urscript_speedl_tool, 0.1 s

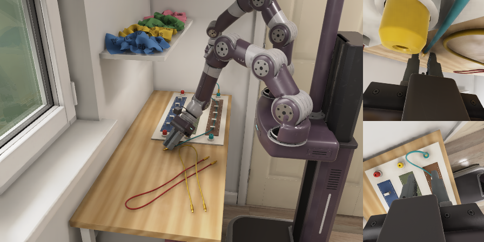R 178 524 1620, 11 94 32, 94 0 -34, 30. L -52 693 1138, -59 70 -39, 56 1 -83, 19. Base. Camera 713, 0 46 89, 100 0 0

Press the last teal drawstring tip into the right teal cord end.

speedl(in_tool([0.000, 0.000, 0.000, 0.00, 0.00, 0.00]), a=5) # right
rq_move(175) # right
speedl(in_tool([-0.001, -0.001, 0.010, -0.03, -0.03, 0.02]), a=5) # left
rq_move(205) # left
set_base([0.000, 0.000, 0.00])
